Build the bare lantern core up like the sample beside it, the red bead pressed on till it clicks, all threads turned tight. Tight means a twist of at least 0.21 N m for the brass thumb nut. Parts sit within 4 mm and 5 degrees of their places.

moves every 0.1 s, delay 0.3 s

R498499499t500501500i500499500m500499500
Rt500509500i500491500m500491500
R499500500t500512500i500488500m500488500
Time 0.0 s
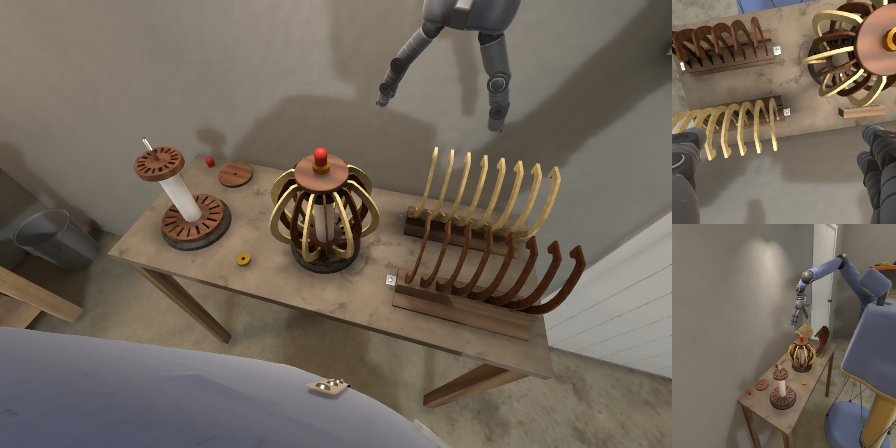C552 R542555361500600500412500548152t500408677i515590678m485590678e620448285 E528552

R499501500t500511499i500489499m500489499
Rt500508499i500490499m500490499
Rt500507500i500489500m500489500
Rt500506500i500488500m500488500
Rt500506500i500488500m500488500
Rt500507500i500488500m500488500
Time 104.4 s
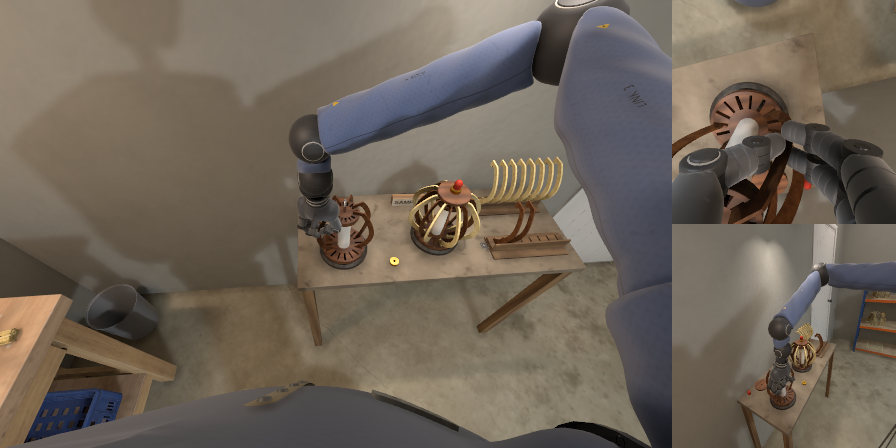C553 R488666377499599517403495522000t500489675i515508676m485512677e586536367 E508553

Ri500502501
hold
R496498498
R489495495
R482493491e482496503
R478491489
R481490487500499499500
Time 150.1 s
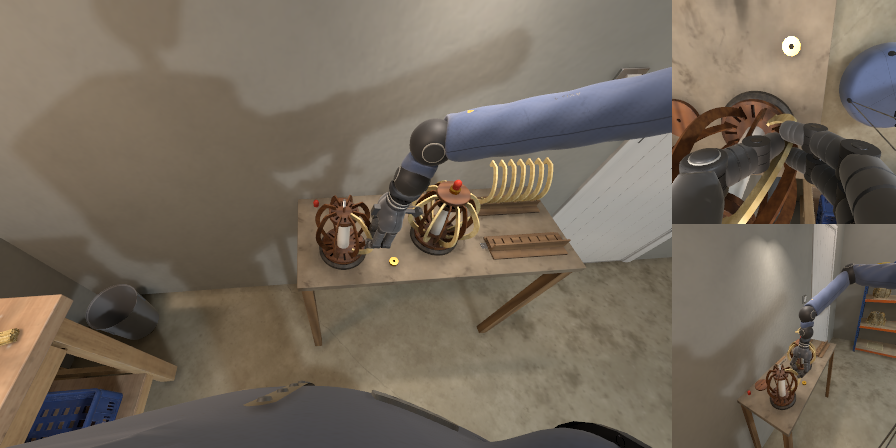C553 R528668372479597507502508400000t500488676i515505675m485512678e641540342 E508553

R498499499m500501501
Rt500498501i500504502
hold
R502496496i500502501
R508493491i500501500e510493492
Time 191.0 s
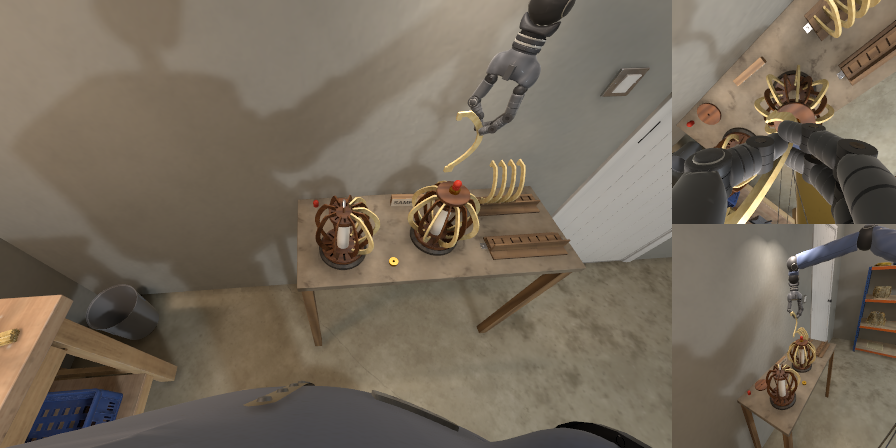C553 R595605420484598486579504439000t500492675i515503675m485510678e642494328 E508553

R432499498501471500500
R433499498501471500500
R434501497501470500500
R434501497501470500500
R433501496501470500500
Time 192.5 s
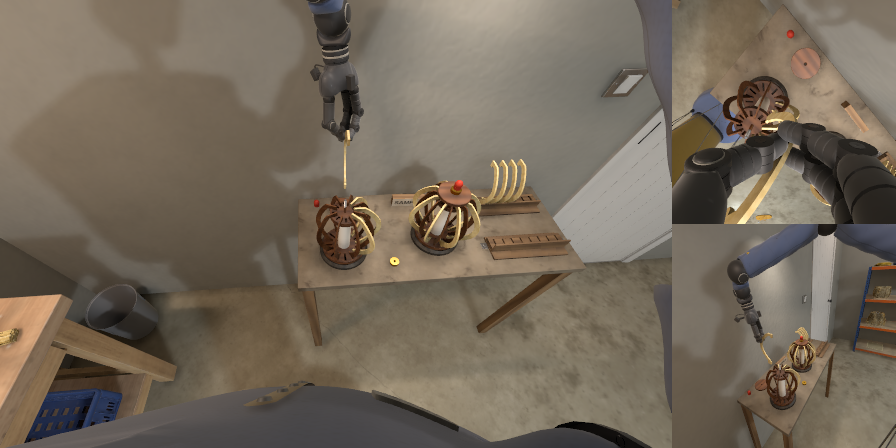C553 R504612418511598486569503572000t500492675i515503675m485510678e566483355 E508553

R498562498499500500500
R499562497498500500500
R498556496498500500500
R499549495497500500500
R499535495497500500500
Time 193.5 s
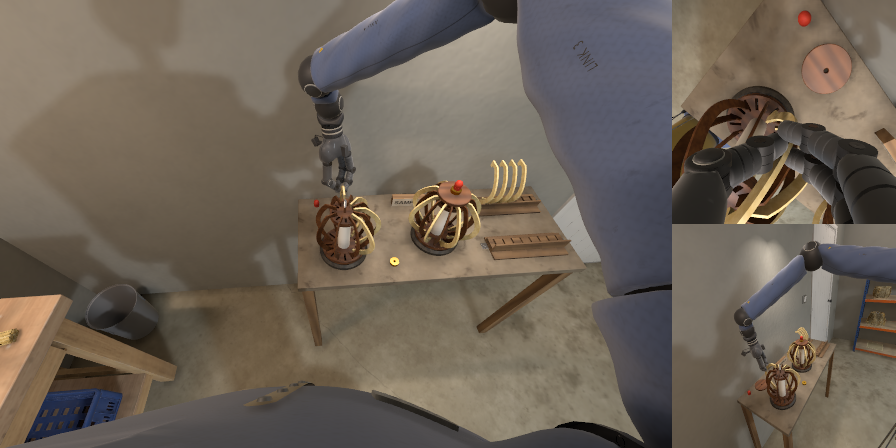C553 R503661416511597479568508573000t500492675i515503675m485510678e560516367 E508553

hold
hold
R500500499
hold
hold
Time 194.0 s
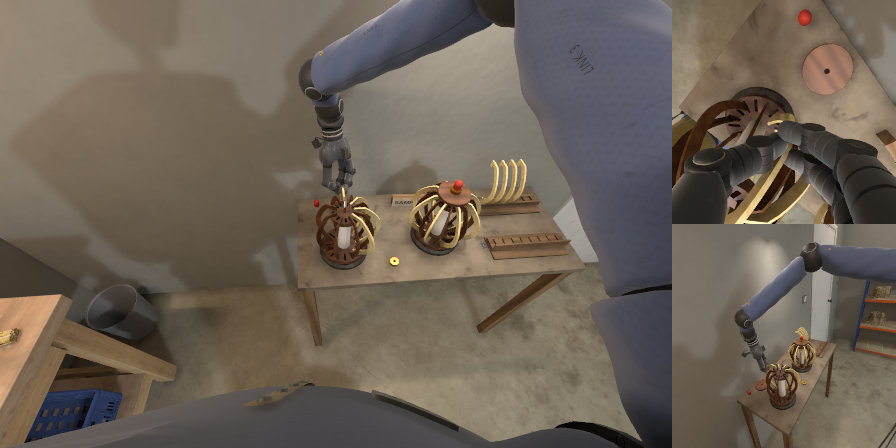C553 R503662416511597479568508573000t500492676i515503675m485509678e560517367 E508553

hold
R498500498
R496501498500501499500
R496502498
R497503498500501500500
R499504499
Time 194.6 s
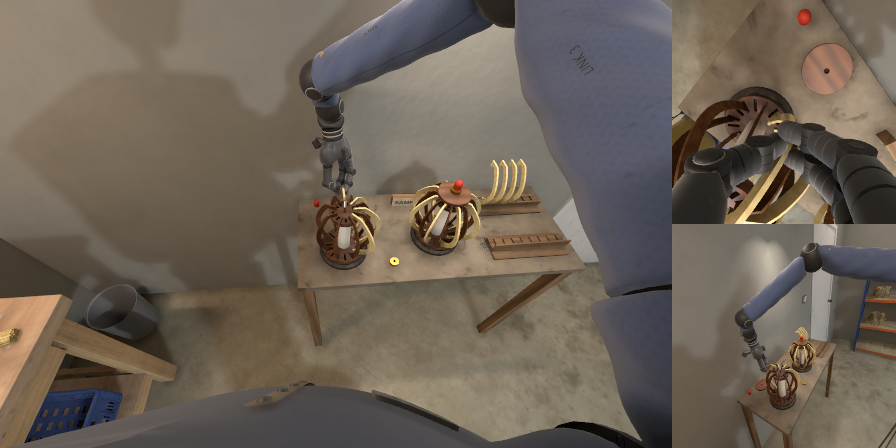C553 R503662416511597480568508573000t500492676i515503675m485509678e560517367 E508553

R500504499
R500503499
R502501499500500502500
R502501500
R502502500
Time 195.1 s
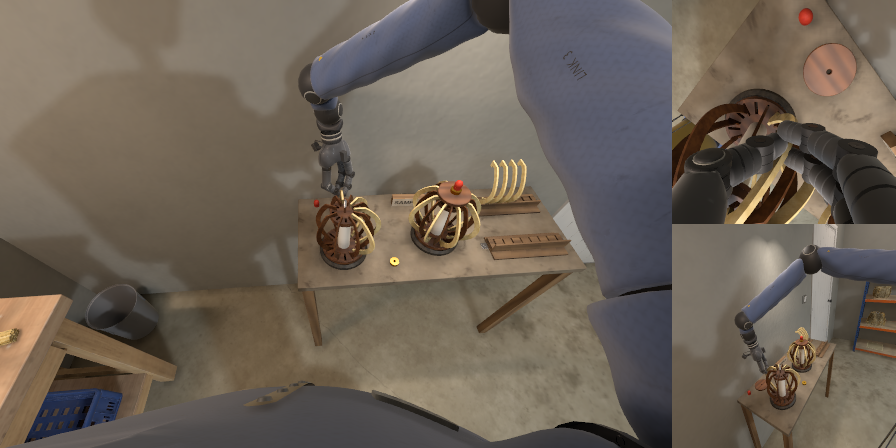C553 R502664416511597479569508572000t500492676i515503675m485509678e559519368 E508553

R499504499
R498504499
R498504499
R499503499
hold
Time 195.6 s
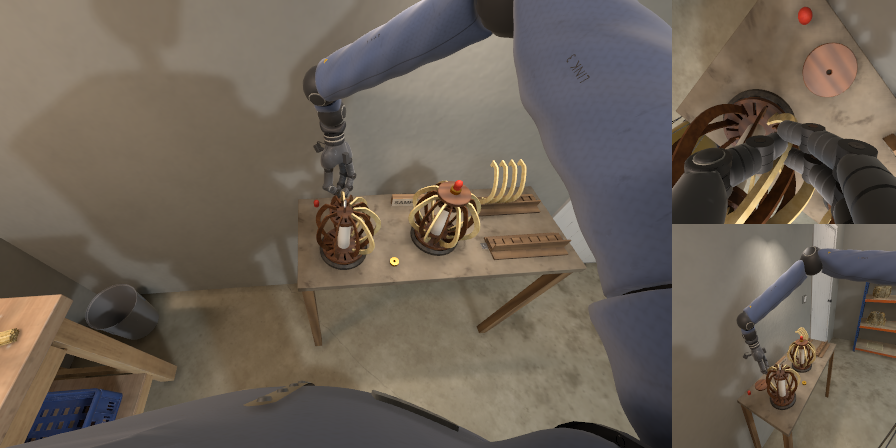C553 R503666416509597479569509572000t500492676i515503675m485509678e561520368 E508553

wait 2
Rt500507497i500496498m500488494
Rt500502499i500499499m500496498
Rt500499500i500501500m500501500
Rt500498500i500502500m500502500
Rt500497500i500503500m500503500
Rt500496500i500504500m500503500
Rt500496500i500504500m500503500
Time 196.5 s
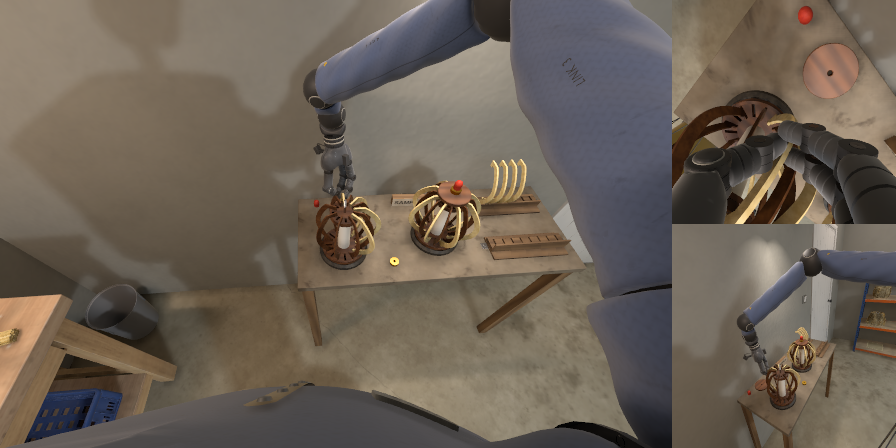C553 R503668416509597479569509572000t500491676i515504676m485511678e561522368 E508553

Ri500503500
Ri500505502m500501500
Rt500498501i500505502
Ri500505502
R500499499
R500498499
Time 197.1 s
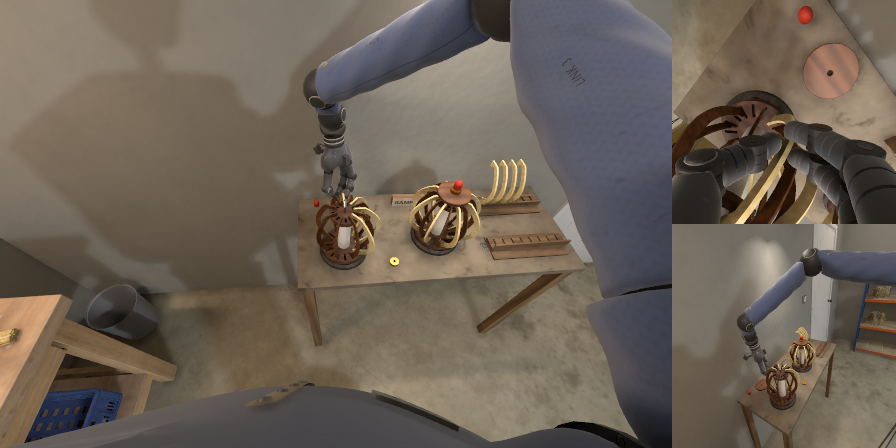C553 R503668416509597479568509572004t500486676i515510676m485515678e561522368 E508553

R500490500
R499481501
R499472503
R500468503499501500500
R506471500499504500500
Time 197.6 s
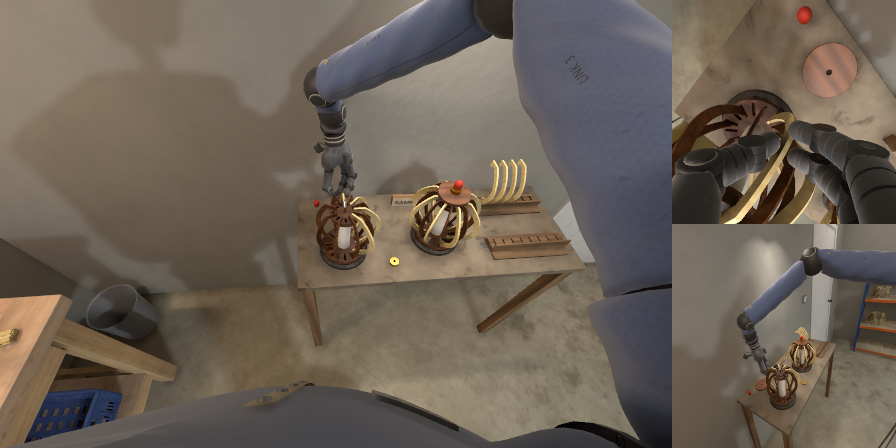C553 R504666416509597479568509572007t500484677i515514678m485515678e561521368 E508553

R515477497500508500500
R530481493500516500500
R543482491499524500500
R555482492499529500500
R560481494499532500500
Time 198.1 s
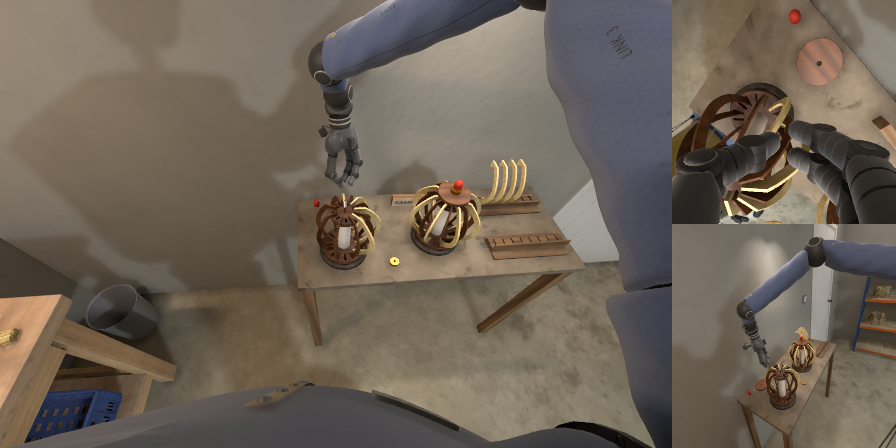C553 R508652417507597479574509566007t500484677i515514678m485515678e567512366 E508553

R562481498499533500500
R562482502499533499500
R561483506499533499500
R560483509499533499500t500499500i500501500
R561483510499533499500
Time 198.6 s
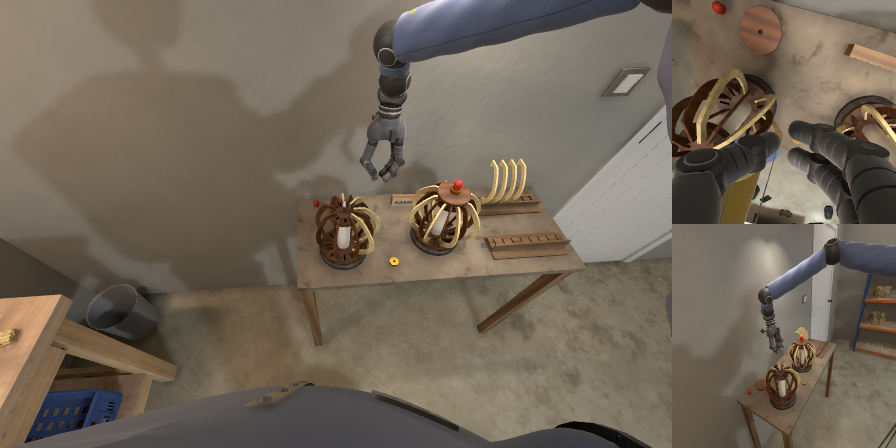C553 R537643414494597477598510518007t500484677i515514678m485515678e602510358 E508553

R561484510499533500500
R563487509499534500500
R563489509499535499500t500499500i500501500m500501500e542510473
R563493507499537499500e540511472
R562497504499537500500i500501500
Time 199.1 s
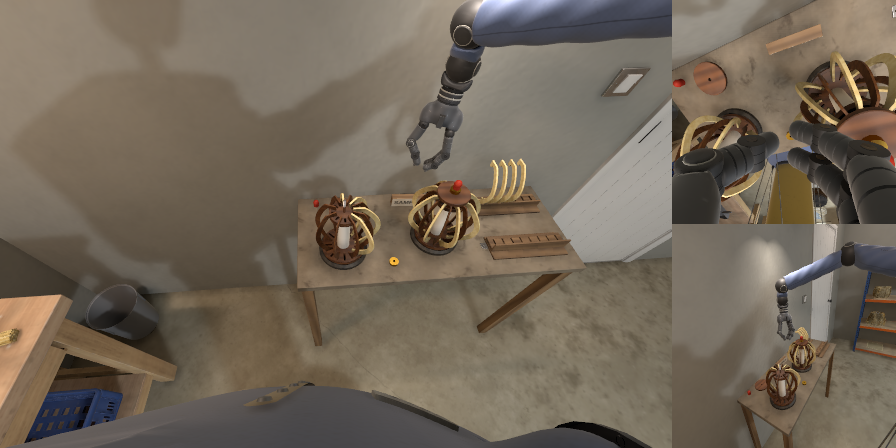C553 R569635419482597483591509459009t500484677i515515678m485515678e631513344 E508553

R563505500499536500500m500501500
R562511497499536500500
R560517495500535500500
R558520493500534500500e533522466
R557523491500533499500e529523468
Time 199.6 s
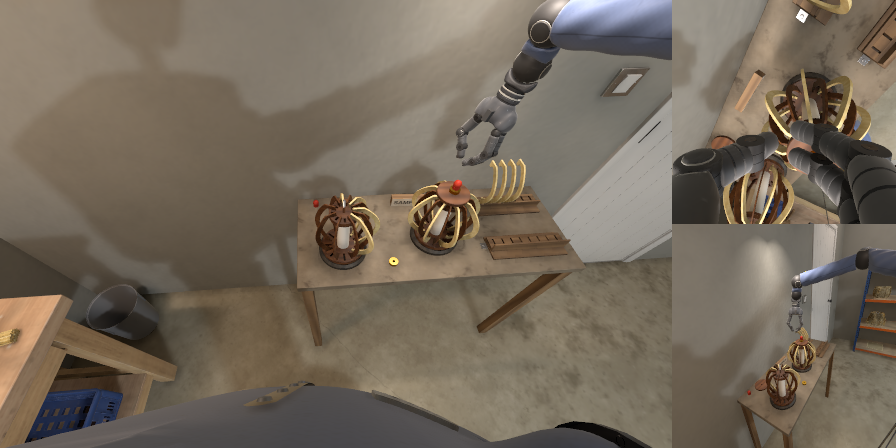C553 R602635422475597495546507411011t500483677i515516678m485516678e654520327 E508553

R557524491500533499500e527524468
R556526491500532500500e524525470
R556526492501532500500e521524471
R556527493501532499500e517522475
R554527494501531499500
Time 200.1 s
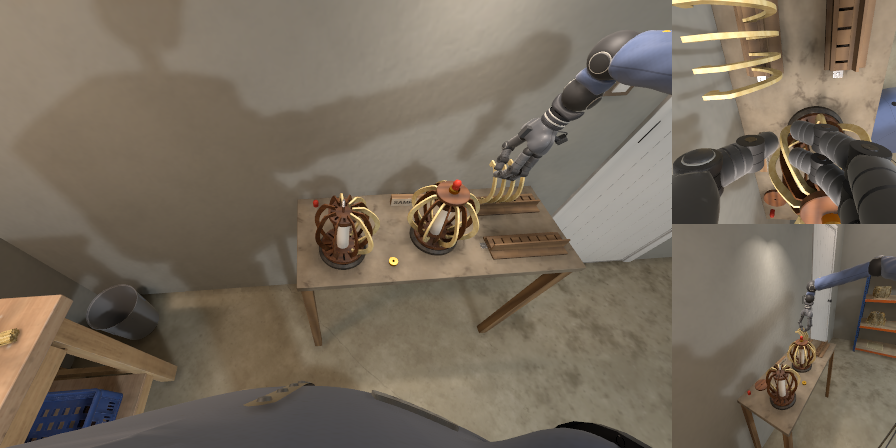C553 R633647420476597509486506401011t500483677i515516678m485516678e671531309 E508553

R546525497500527499500
R535524501501522499500
R521519505501514499500
R510515507501507499500
R501506506
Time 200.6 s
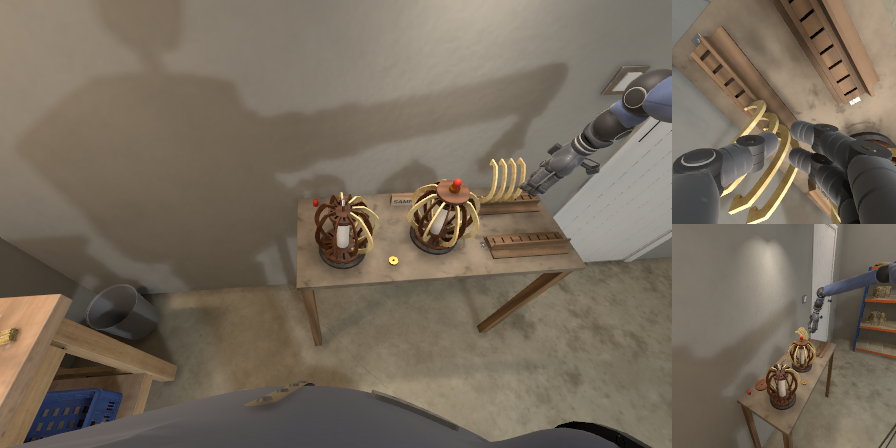C553 R660661418484597520438506422011t500483677i515516678m485516678e679541297 E508553

hold
R499497499
R499497498500500500500
hold
R498499501
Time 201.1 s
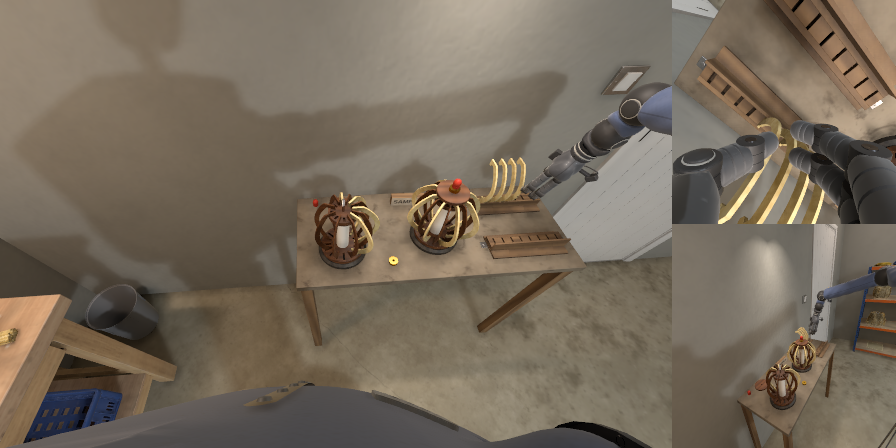C553 R665667420486597522431507428011t500483677i515516678m485516678e679545297 E508553

R498502506
R498505511
R498506513
R498505512
R499503509
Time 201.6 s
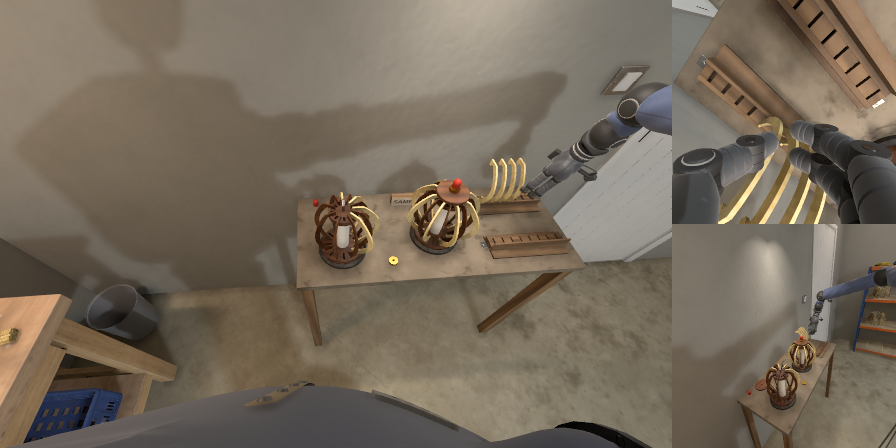C553 R665668422486597522430506428011t500483677i515516678m485516678e678545299 E508553

R500501506
R500499503
R500499501
hold
Rt500505500i500496500m500495500
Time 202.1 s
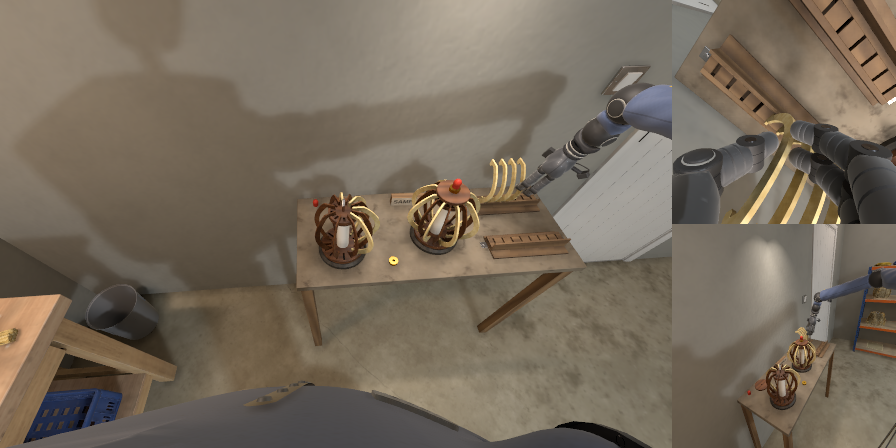C553 R665670427486597522430506428011t500483677i515516678m485516678e675548305 E508553

hold
Rt500506500i500496500m500495500
Rt500506500i500495500m500494500
R499496499m500495500
R499494499t500500499i500495500m500499499
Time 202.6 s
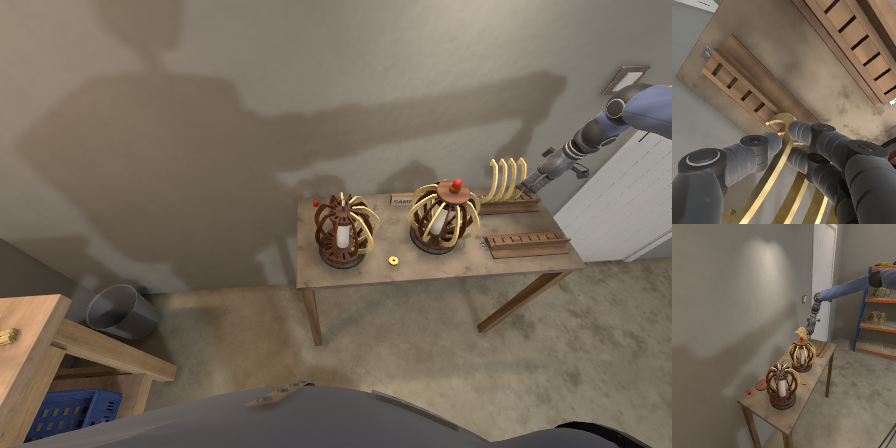C553 R665671427486597522430506428003t500487677i515513678m485512678e674548305 E508553

R499490499t500511494i500493496m500491495
R499486499t500522488i500486493m500482491
R499483499t500529483i500481489m500476488
R499481498m500475487
R499480498t500525485
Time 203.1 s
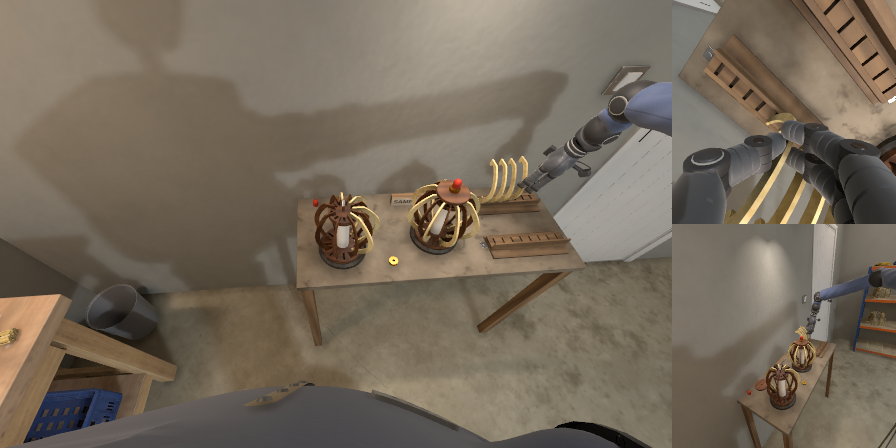C553 R665668427486597522430506428000t500492676i515505676m485510678e674547305 E508553

R499481499i500485492
R499486499m500474487
R499491499
R499494499
hold
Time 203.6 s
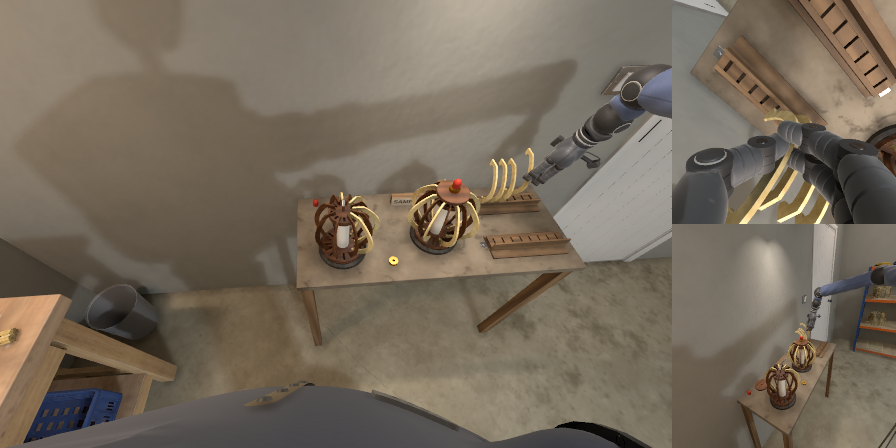C553 R666659427486597522430507428000t500494675i515503675m485510678e676543303 E508553

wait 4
R498497499
hold
hold
hold
R498490496500504500500t500520489i500488494m500478489
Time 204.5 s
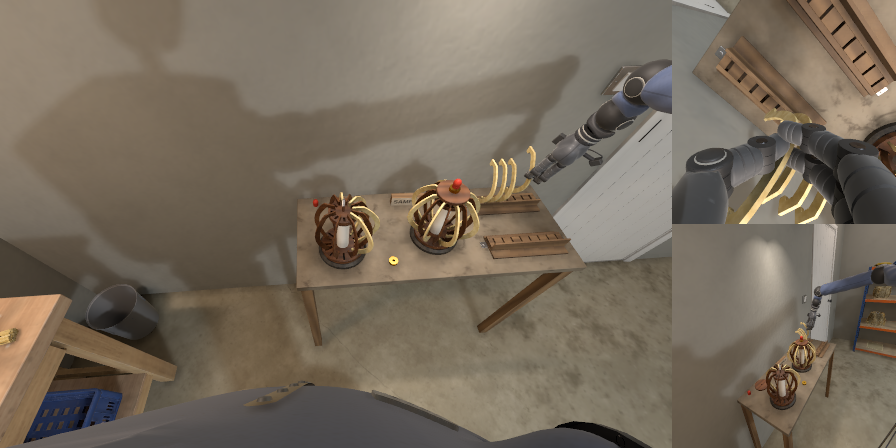C553 R666658427486597522430506428000t500494675i515503675m485510678e676542303 E508553

R498480492500508500500t500517491i500491495m500480491e505493492
R496467485500515500500t500515493i500492496m500482492e511489481
R493458480500522500500t500513494i500494497m500483493e512487477
R486450477500528500500t500512494m500484493
R478446477499531500500t500512495i500495498
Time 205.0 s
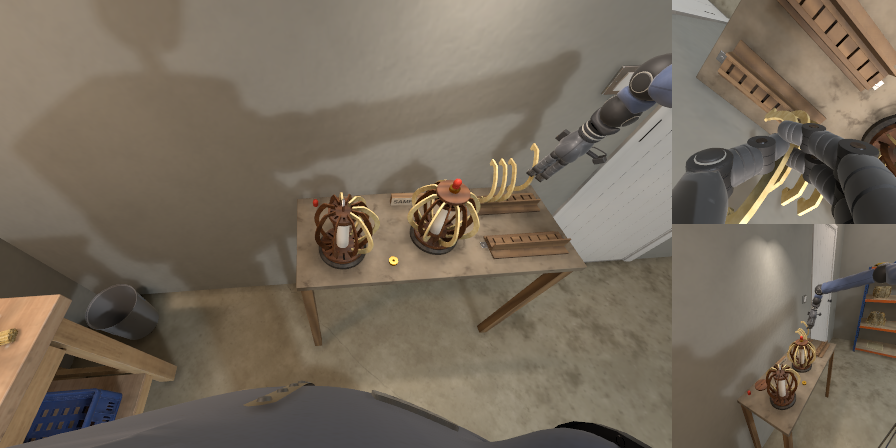C553 R665653425488597523425506434000t500494675i515503675m485510678e677540300 E508553

R468448479499531501500t500511495
R460452484498530501500i500495498
R451460489498527501500t500510495i500495498m500485493e490481516
R444465494498524500500
R440472497498521500500
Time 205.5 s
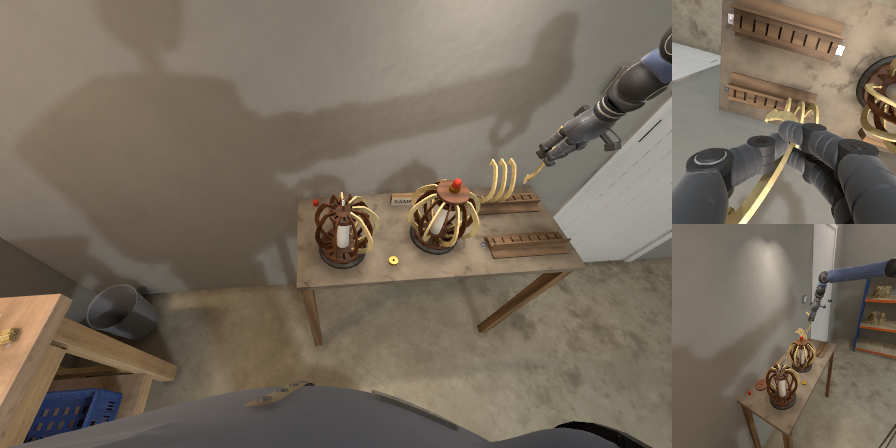C553 R655628415501596527402506480000t500493675i515504675m485510678e683533288 E508553

R437477499498519501500i500496498e476484538
R436482500498518501500e470468539
R434483501498517501500e462449539
R434484501498516501500e455439537
R435484501498515501500e450440535
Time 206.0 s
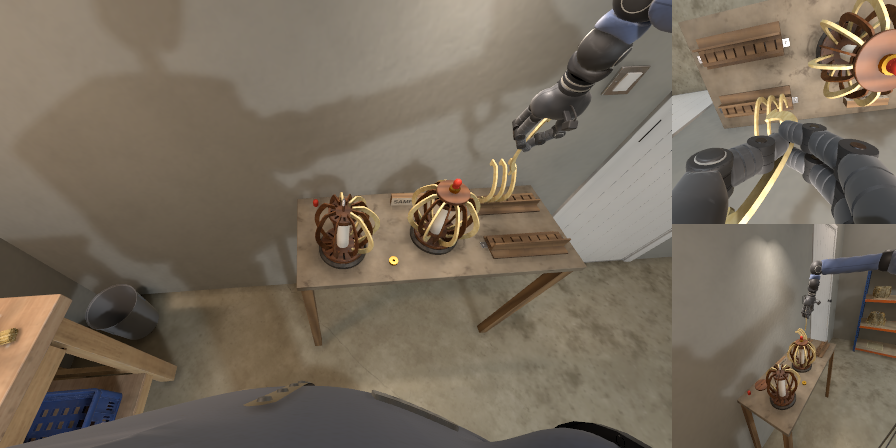C553 R627613412510597523402505520000t500493675i515504676m485510678e676524299 E508553

R436487500499515501500e451453533
R436488500499516502500e451463532
R437491499499516502500e454478532
R436492498499516502500e457489532
R436494497499516502500e456492531
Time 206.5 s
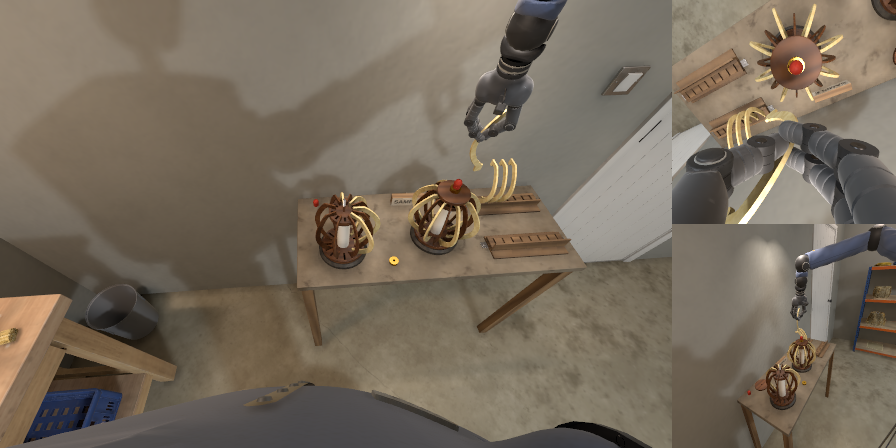C553 R595607413515597517412505547000t500493675i515504676m485510678e653495318 E508553

R437494497499516501500e450483527
R437496496499516501500t500509496e449487526
R435497495500516501500e449488524
R435499495500516502500e446488522
R436499494500516502500e448494521
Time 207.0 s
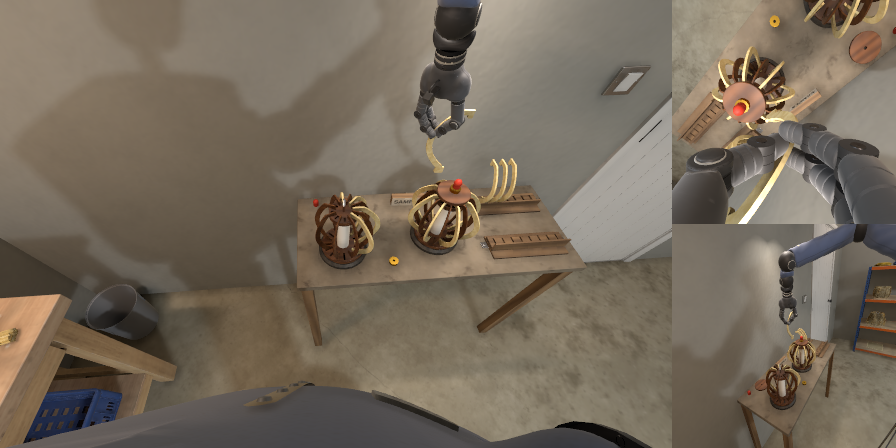C553 R562604412517598511430504571000t500493675i515504676m485510678e627484334 E508553

R436500493500516501500e445493518
R436500494500517501500e443494517
R435500494500517501500e446501517
R436501494500517501500e452511518
R437502494500516501500e453515517
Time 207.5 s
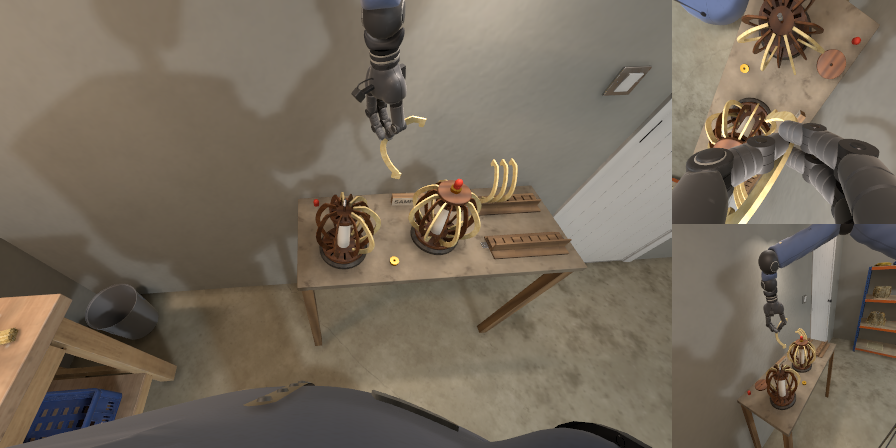C553 R530604410518598506454503589000t500493676i515504676m485510678e599478345 E508553

R437504494500516501500e448509513
R442506493500515501500e446502507
R449507494500513500500e453505506
R463511495500509501500e469514508
R477516497500506501500
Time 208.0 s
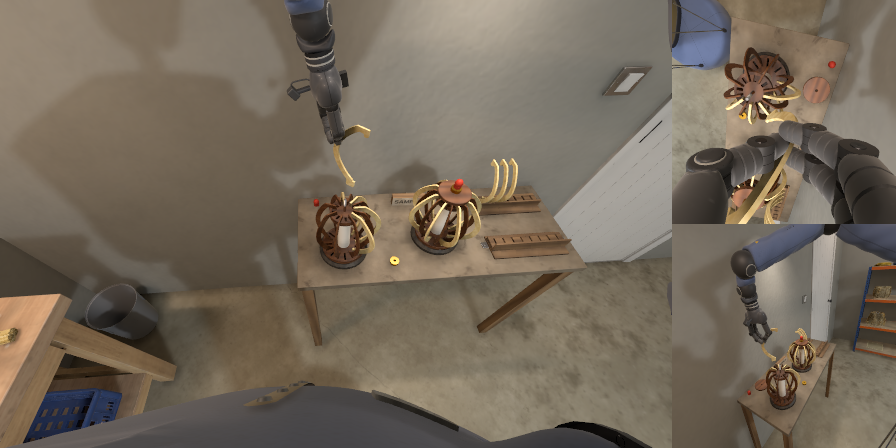C553 R497606407518598500482503598000t500493676i515504676m485510678e572480353 E508553

R490525499
R497536499e499532515
R500548499
R500557498
R499561498500500499500
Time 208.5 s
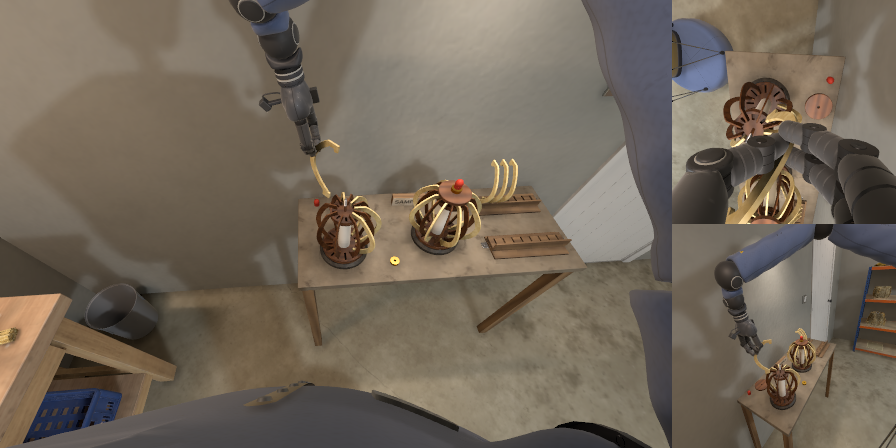C553 R484615406517598498495503600000t500493676i515504676m485510678e556485357 E508553

R499560497500500498500e487541513
R500555496499500498500m500484492e484539511
R501547496498500497500e484534508
R502535497498500497500
R501523497
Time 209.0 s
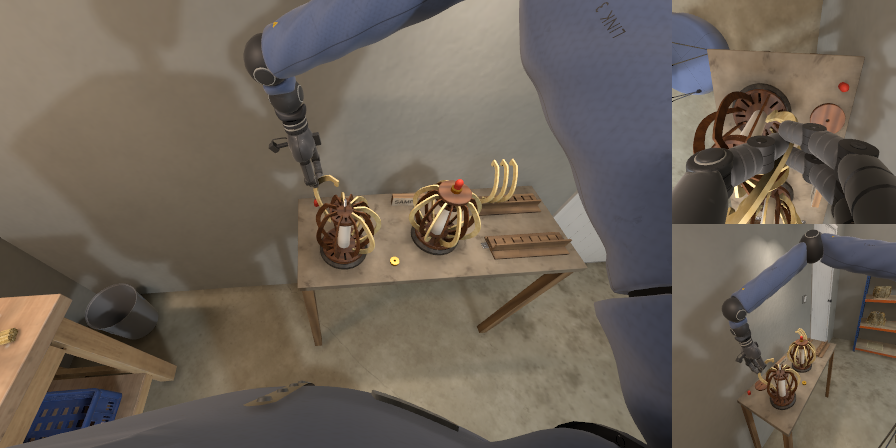C553 R484646405519598496495505600000t500493676i515504676m485510678e554506365 E508553

R500511498500500499500
hold
hold
hold
hold
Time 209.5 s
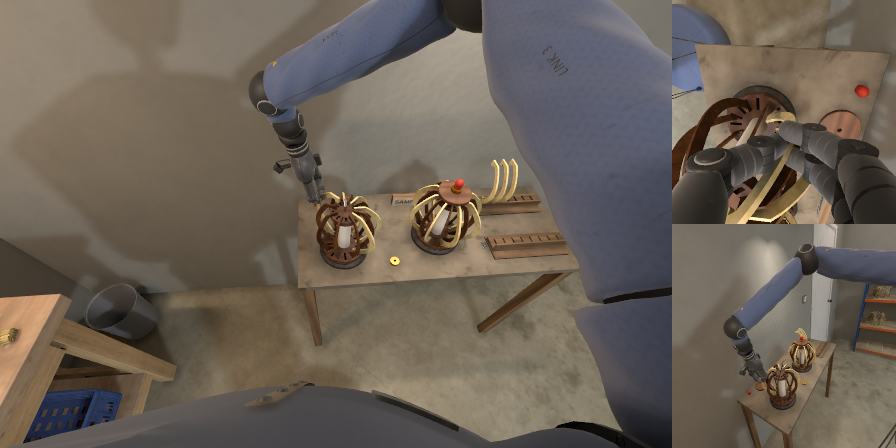C553 R485660404522597493495508600000t500493676i515504676m485510678e548518367 E508553

hold
R500499499
R500500499
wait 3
R500499500
R500502501
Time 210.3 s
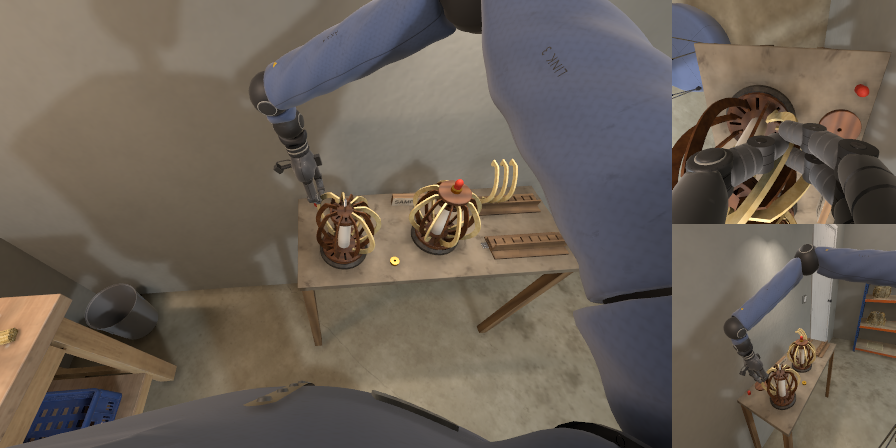C553 R485660405522597494495508600000t500493676i515504676m485510678e548519367 E508553

R500504501
R500504501
R499504500
R499504499e503515503
R499504498e506516503
R500504498e503516503
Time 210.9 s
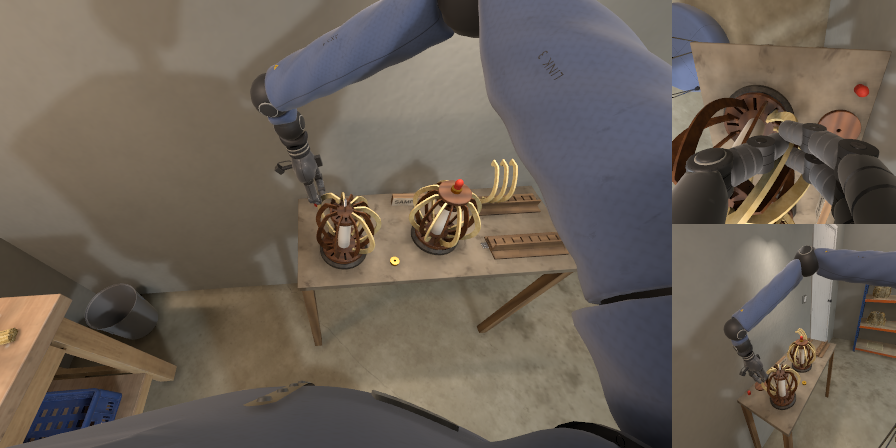C553 R486662406523597494495508600000t500493676i515504676m485510678e548520368 E508553

R498502498500499499500
R497502498500499498500t500508497m500483492
R497503498
R498504498
R500504499
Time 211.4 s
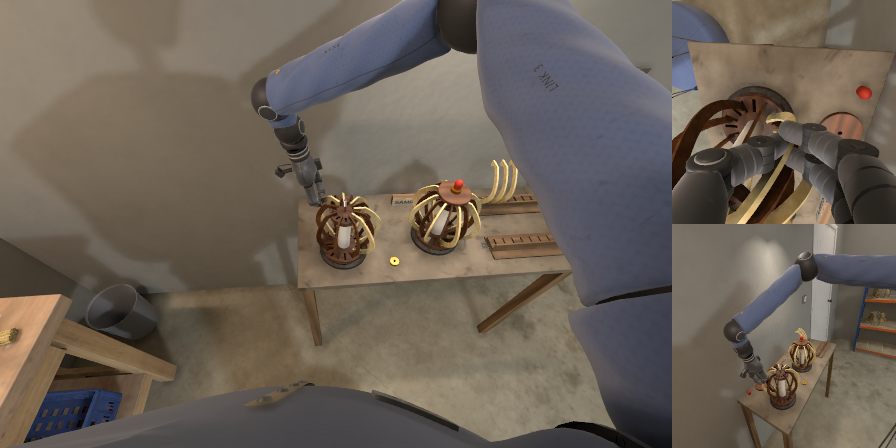C553 R485665405523597494495508600000t500493676i515504676m485510678e549525369 E508553

R500503499
R500502499
R499501499
hold
hold
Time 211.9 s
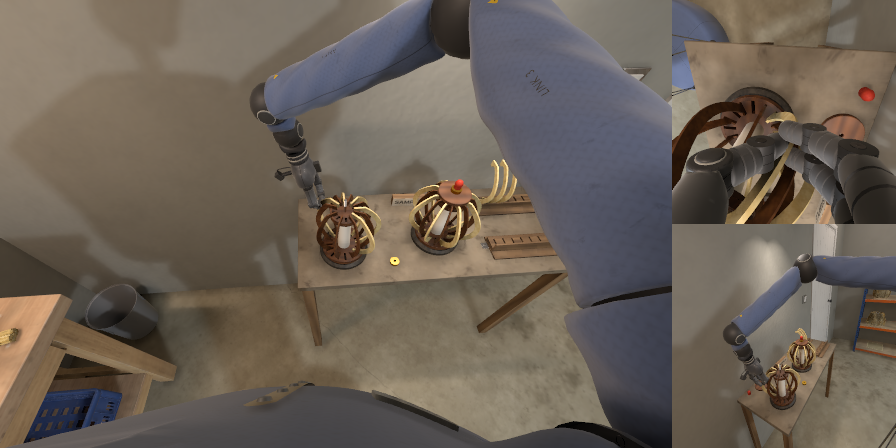C553 R485667405524597494495508600000t500493676i515504676m485510678e548527369 E508553

hold
Rt500505498i500498499m500490496
Rt500501500i500499500m500498500
Rt500499500i500501500m500501500
Rt500497500i500503500m500502500
Rt500496500i500504500m500503499
Rt500494500i500505500m500504499
Rt500494500i500506501m500504499
Ri500505502m500502500
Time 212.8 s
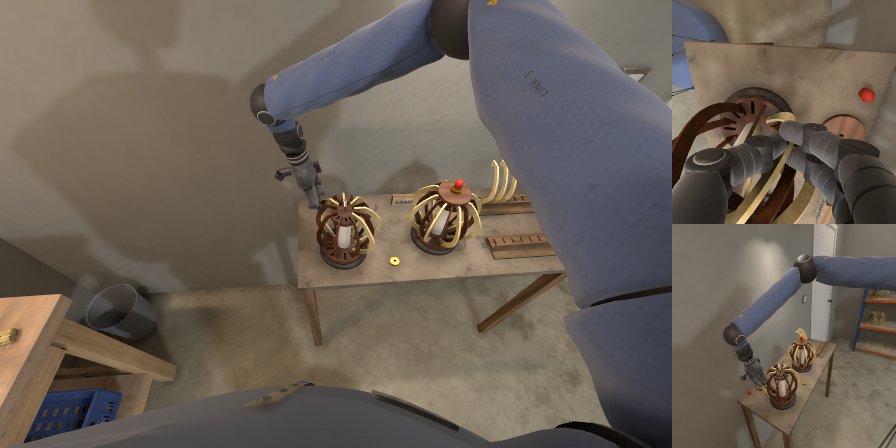C553 R485667405524597494495508600000t500491676i515505676m485512679e548528369 E508553

Rt500498500i500504502m500500501
R500499499i500503501m500499500
Rm500499500
R500499500
R497497502
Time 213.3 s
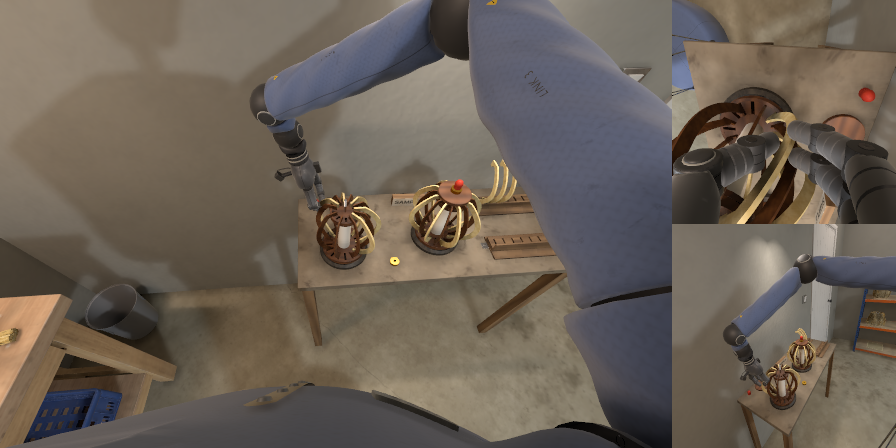C553 R485668405524597494495508600008t500484676i515513678m485515678e548528369 E508553

R492494506
R486490510
R483488513501499500500
R488485514501498500500
R501482513500494500500
R517479513500490500500e507482498
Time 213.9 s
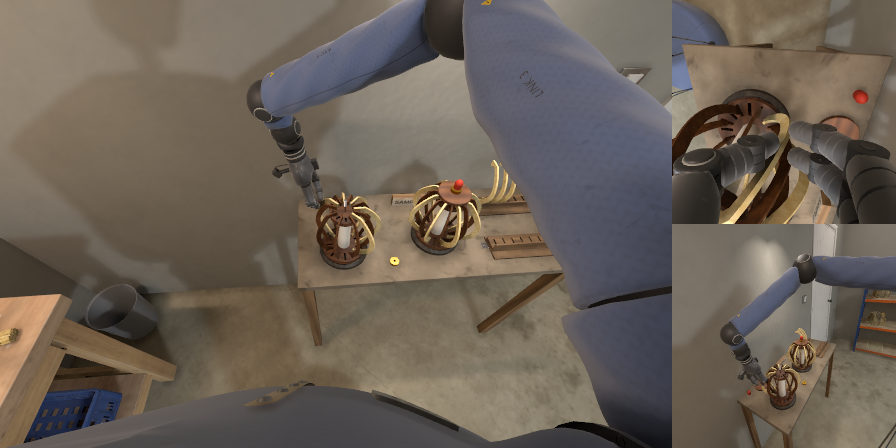C553 R482666408524597494495508600008t500484676i515514678m485515678e545527369 E508553

R535476513500485500500e522473497
R547473512501482500500e535468496
R556474509500480500500e545469495
R560478506500479500500e549470493
R562482504500479500500e551473491
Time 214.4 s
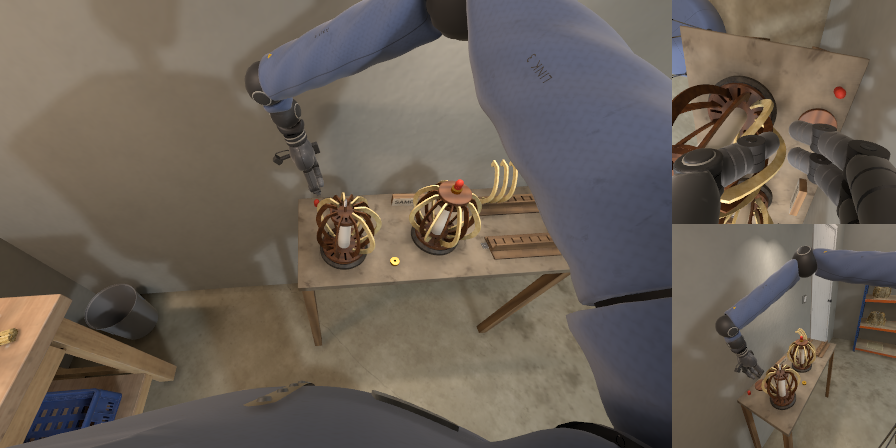C553 R487656415525597497480508598008t500484676i515514678m485515678e546519367 E508553

R563485502500479500500e551473488
R563486502500479499500
R563486502500480499500
R562487503500480500500e552482482
R563487503500480500500i500501500e552481479
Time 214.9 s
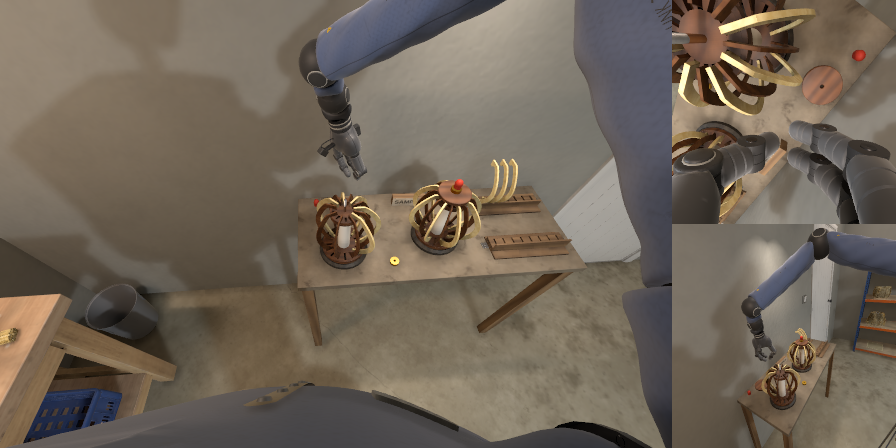C553 R518646419523597507446507584008t500484676i515514678m485515678e572501362 E508553

R564488503500479499500e551484478
R564489503500480499500e551488477
R563491504500480500500e551491475
R563493504501479500500t500499500i500501500m500501500e550494473
R564495504501479500500e549496472
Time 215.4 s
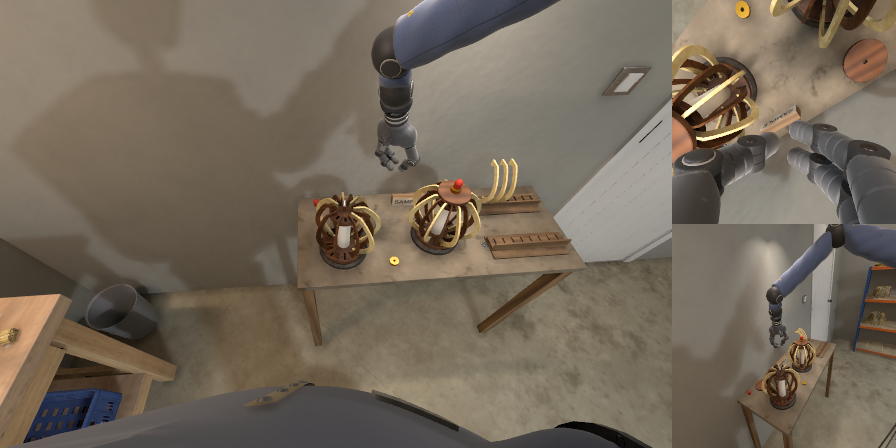C553 R551640421520597516419507558009t500484676i515515678m485515678e599490351 E508553

R565497502500479500500e548500472
R565499501500478500500
R564504499501477500500t500499500i500501500m500501500e553515470
R563508498501476500500e557524468
R563511496501476499500e557531467
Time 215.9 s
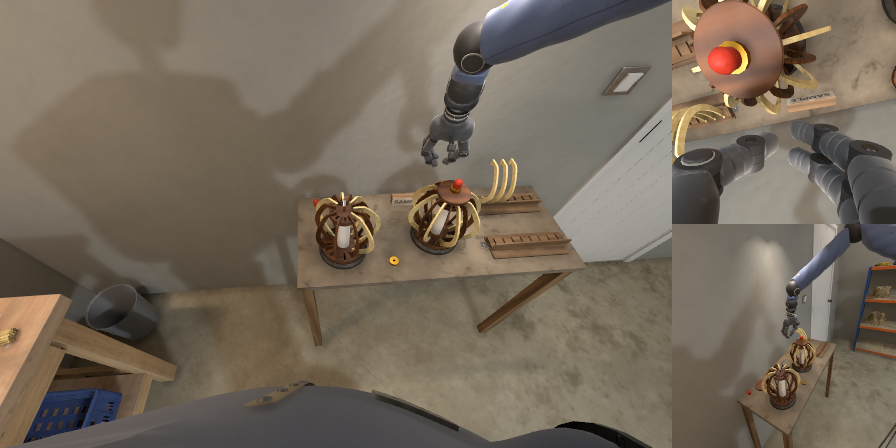C553 R584638424512597522403507523010t500483676i515516678m485516678e625485336 E508553

R562515493501475499500e553534467
R561519492501475500500e548536467
R559522491500475500500e547546467
R558524491500475500500e546556467
R558528491501475499500e541563470
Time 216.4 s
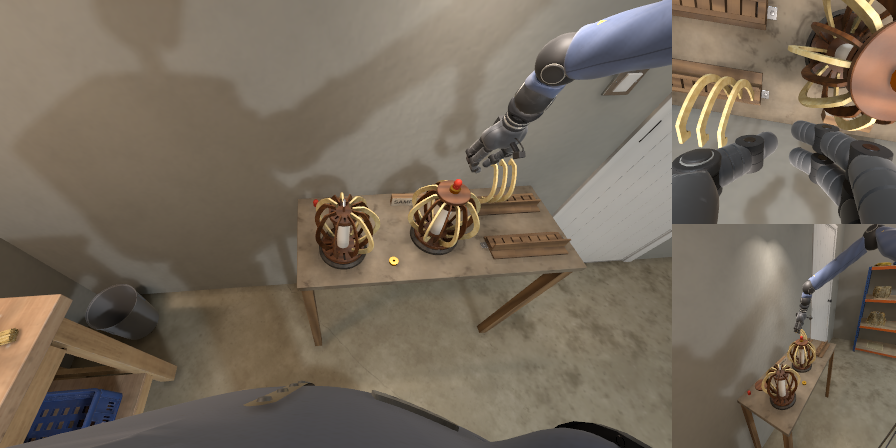C553 R617643423502597526402507480012t500482676i515517678m485516678e652496319 E508553

R554529493501476499500e531557475
R544527496501480500500e518548487
R532523501501485500500e508541498
R518518505500491499500e502532504
R507512506500496499500e498524508
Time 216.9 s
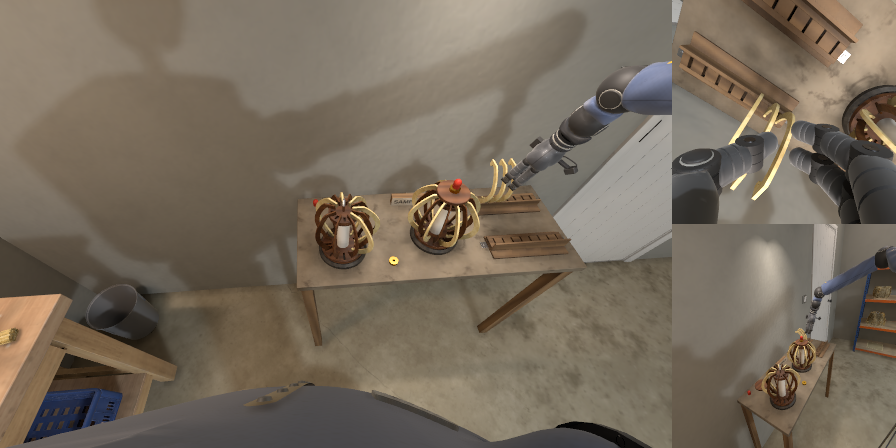C553 R647657419490597524421507440012t500482676i515517678m485517678e673521302 E508553

R500505504e498515506
Re499507503
hold
hold
hold
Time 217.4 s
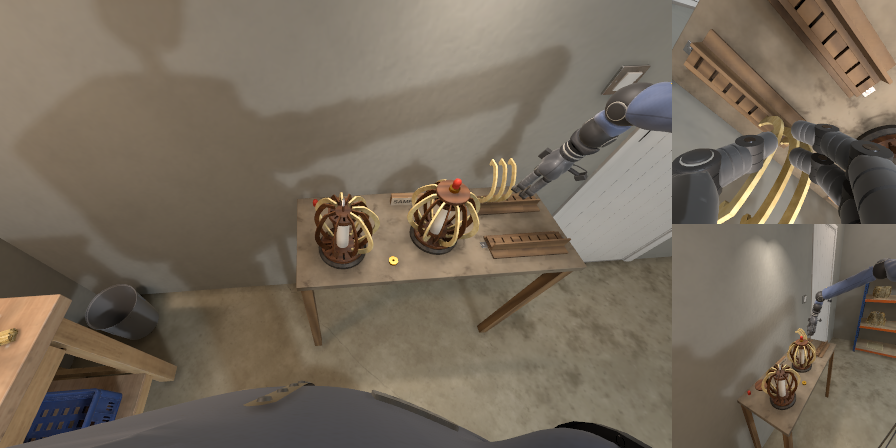C553 R657666421486597522431506428012t500482676i515517678m485517678e676535302 E508553

hold
R498498500
hold
hold
hold
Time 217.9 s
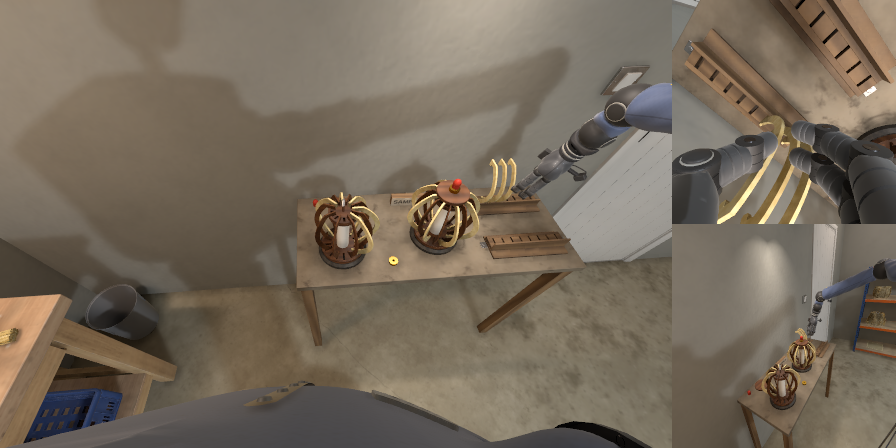C553 R657667421486597522431507428012t500482676i515517678m485517678e676535302 E508553

R498502502
R498507506e495514510
R498508509e496518509
R499505510e495516510
R500502509
R500500506
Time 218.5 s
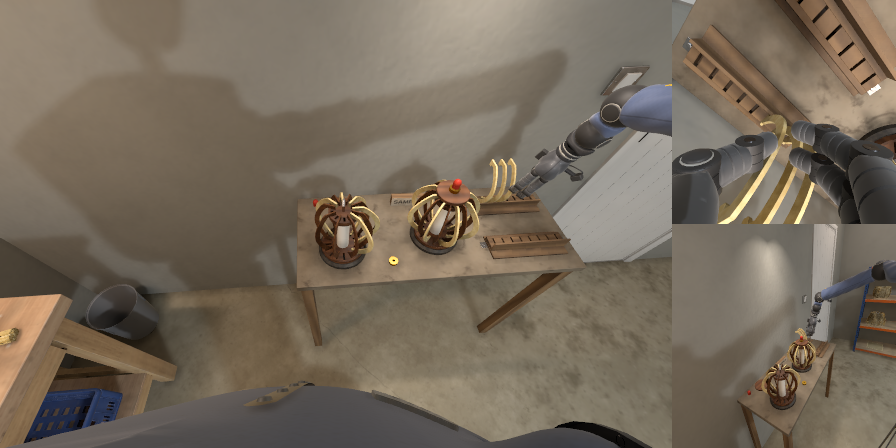C553 R657669423486597522431507428012t500482676i515517678m485517678e675537304 E508553

R500501503
hold
hold
Rt500504500i500496500m500496500
Rm500495500
